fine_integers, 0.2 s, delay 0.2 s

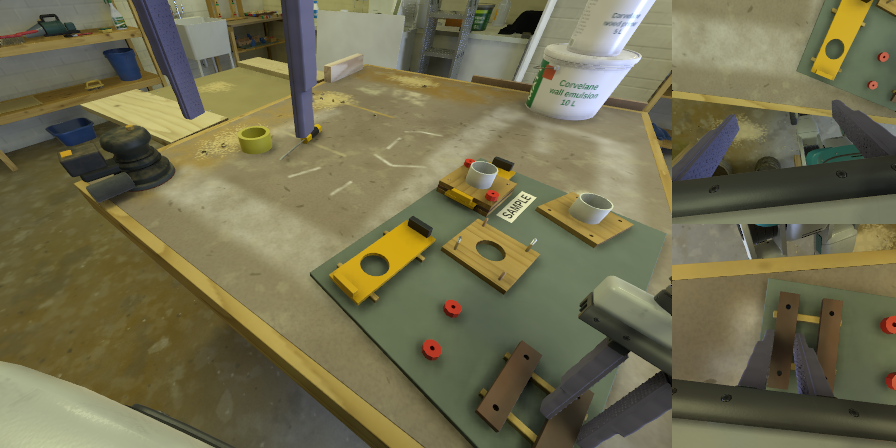R 301 -209 919, -35 20 -91, 50 87 0, 27. L 384 215 1190, 0 0 -100, 0 -100 0, 128. Base. Camera 148 27 1300, 68 24 -69, 33 -94 0
30117,-20863,91927,-7017,-26397,-1531,2701,38449,21469,118968,31411,-2,3,12800,0,0,0

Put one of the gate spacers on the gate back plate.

30185,-20846,93577,-7016,-26397,-1526,0,38452,21475,118966,31411,-1,3,12800,-5,1,2
